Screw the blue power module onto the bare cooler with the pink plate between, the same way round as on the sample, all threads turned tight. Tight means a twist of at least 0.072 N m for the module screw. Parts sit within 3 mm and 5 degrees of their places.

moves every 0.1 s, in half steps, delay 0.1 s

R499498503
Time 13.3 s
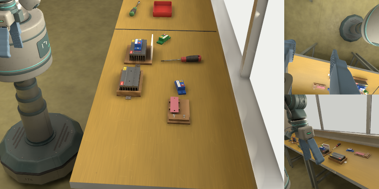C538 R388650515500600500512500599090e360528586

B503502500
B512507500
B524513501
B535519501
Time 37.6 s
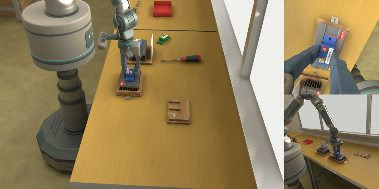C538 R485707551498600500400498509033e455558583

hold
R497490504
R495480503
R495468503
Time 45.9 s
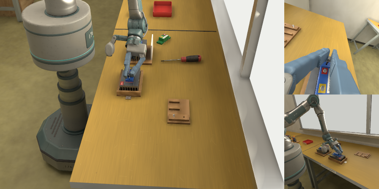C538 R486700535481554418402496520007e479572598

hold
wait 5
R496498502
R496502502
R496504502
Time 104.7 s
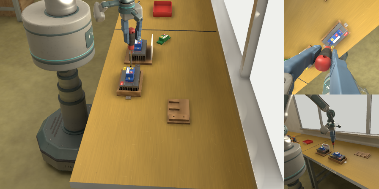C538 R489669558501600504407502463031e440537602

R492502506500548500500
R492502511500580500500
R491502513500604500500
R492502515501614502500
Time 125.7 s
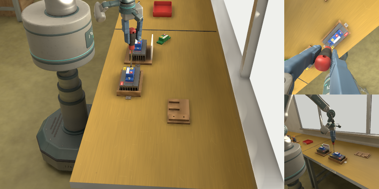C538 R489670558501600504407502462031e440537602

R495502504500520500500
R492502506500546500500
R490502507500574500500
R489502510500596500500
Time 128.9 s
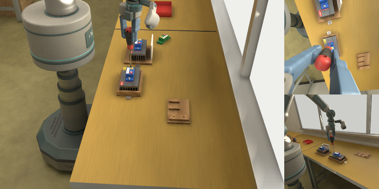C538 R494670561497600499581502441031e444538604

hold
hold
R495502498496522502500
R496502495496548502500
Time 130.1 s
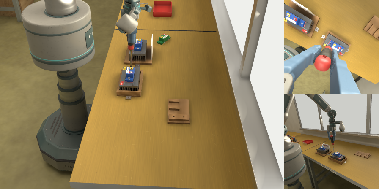C538 R493670558497600502514503401031e443539602

R495502503499506503500
R495502503499522503500
R492502502499540503500
R489502501499562503500
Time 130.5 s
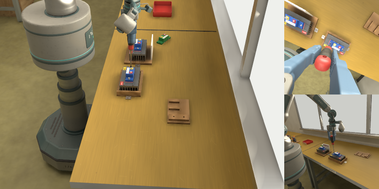C538 R492670558497600502505503400031e443539602

R487502500499578503500
R487502500499572503500
R489502501501554502500
R492502502501532502500
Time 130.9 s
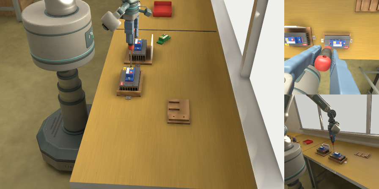C538 R491670557499600504459503409031e442538602

hold
R495502504
hold
R495502504499504503500
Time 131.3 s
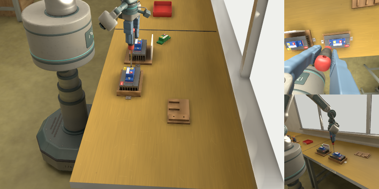C538 R491670557499600504452503412031e442538601

R497502504499496503500
R497502504499488503500
R497498504
R495494503501496502500
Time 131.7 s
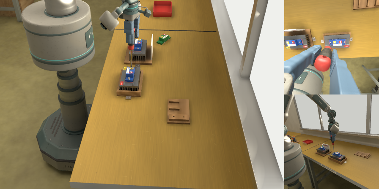C538 R491670557498600504457503410031e442538601

R495482503
R496474502
R499480503
R499492503
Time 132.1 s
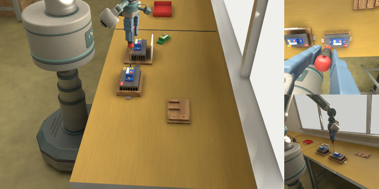C538 R490667557498600504458503410031e441537603

hold
hold
R498484501500494500500
R498470501500486500500
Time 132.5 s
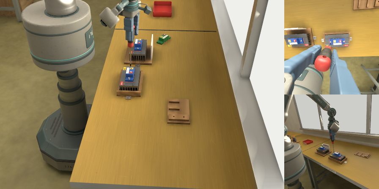C538 R490666557497600504458503409031e441537603

R497474499500476500500
R496486497499466498500
R496492497500462500500
R496492497500458500500
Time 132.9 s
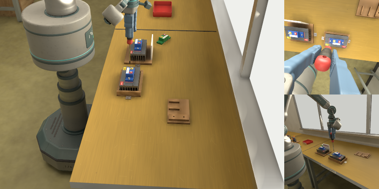C538 R490662557497600503478502403031e439536604

R496494495500444500500
R493494494500426500500
R494494492502412499500
R494494492501404497500
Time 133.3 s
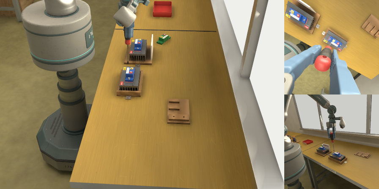C538 R490662555495600502525503403031e439536604

R493496490501400497500
R493496490502398499500
R495496489500396500500
R496496491500396500500
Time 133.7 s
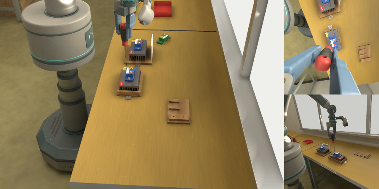C538 R489661552496600499585503447031e438536604

R496496491502398499500
R495496489502398499500
R495496489500398500500
R494496492500398500500
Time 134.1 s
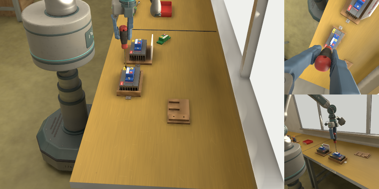C538 R488661550498600496598503522031e438535604

R494496492500398500500
R495496489501396502500
R495496489501396502500
R496496491500398500500
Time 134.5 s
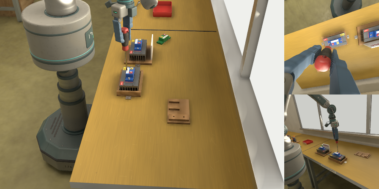C538 R487661547500600495554504584031e436535603

R494496492500398500500
R494496492500396500500
R496496491500396500500
R496498491498398501500
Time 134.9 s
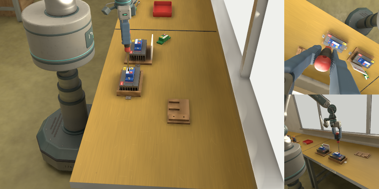C538 R486661545504600497480504598031e435535602

R494498492497398499500
R494498492499398498500
R494498492500398500500
R494498492498400501500
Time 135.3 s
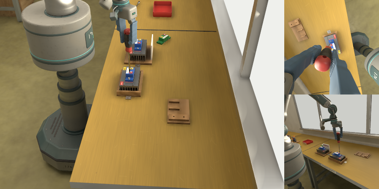C538 R486661542506600499417505556031e435536600

R495498494499410498500
R495500494499424498500
R496502495498438501500
R496504497498452501500
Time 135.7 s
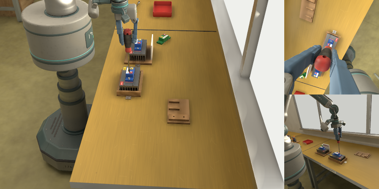C538 R485662540506600502400506496031e435537597

R497510499500472500500
R496514502499488498500
R497510504499496498500
R497500504500498500500
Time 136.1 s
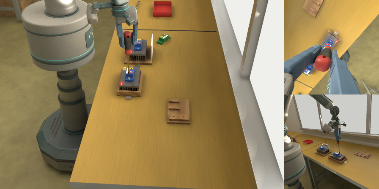C538 R485665540505600503403506477031e436539596

R498496501
hold
hold
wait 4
R501504497
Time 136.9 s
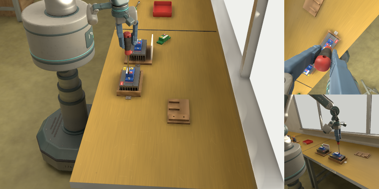C538 R485665540505600503403505477031e436539595

R503510492
R502512495
R500510500
R498506505
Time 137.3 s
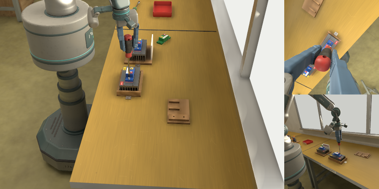C538 R485667538505600503403505477031e438540593

R498506505
R497506504
R497506504500504500500
R496504506499524498500
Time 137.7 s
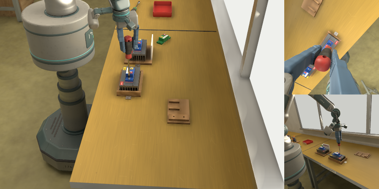C538 R485669539505600503403505477031e438541593

R495504509500548500500
R497504512500580500500
R496504515500604500500
R500504518500614500500
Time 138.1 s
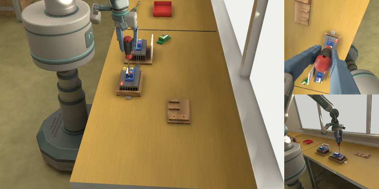C538 R485669540506600500403505522031e438540594

R501504517500616500500
R506504517502616499500
R509504514501616497500
R512504512501616497500
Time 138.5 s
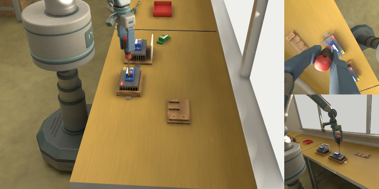C538 R486669543504600495454506589031e438538598

R513504509501616497500
R513504505501616497500
R514504502499616498500
R513504499499616498500
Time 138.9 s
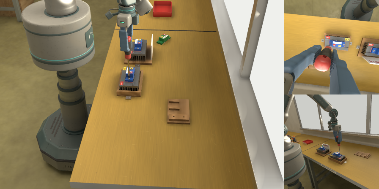C538 R489669544499600495538505592031e441539598

R512504497499616498500
R510504493497616499500
R507506492497616499500
R504506489497616499500
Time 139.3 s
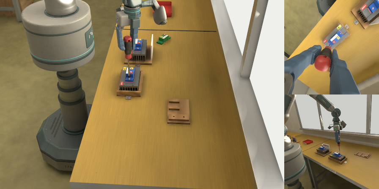C538 R492669543495600498595506531031e444542596

R500506487497616499500
R499506487498616501500
R494506487496616502500
R490506489496616502500
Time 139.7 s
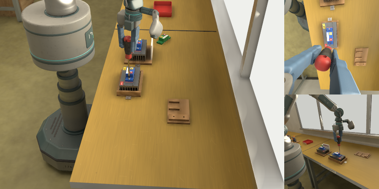C538 R493669540495600502585506447031e445544593

R487506491498612501500
R489506494498592501500
R490506498499566503500
R494506501499536503500
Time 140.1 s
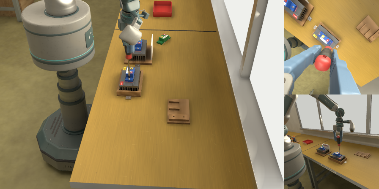C538 R491669537498600505527506404031e444545590

hold
R495506504
hold
R495504504
R495496504
R497488504498496501500
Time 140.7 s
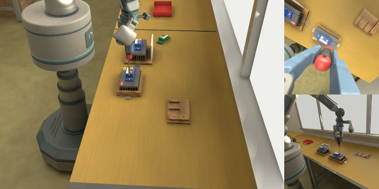C538 R491669537498600505517506402031e443545590

R501484506498476501500
R502488508501450502500
R505492511500420500500
R509494514502398499500
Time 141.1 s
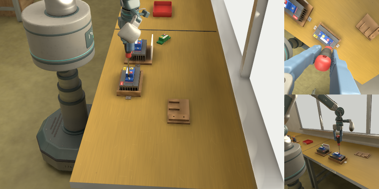C538 R491668538496600504535505406031e443544592

R506492517500388500500
R501492517499386498500
R497492517501386497500
R493494519502386499500
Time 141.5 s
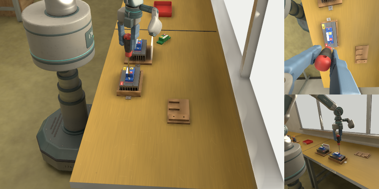C538 R493667541494600500592505461031e444543595

R492494517502386499500
R490494516502386499500
R486494513500386500500
R485494509500384500500
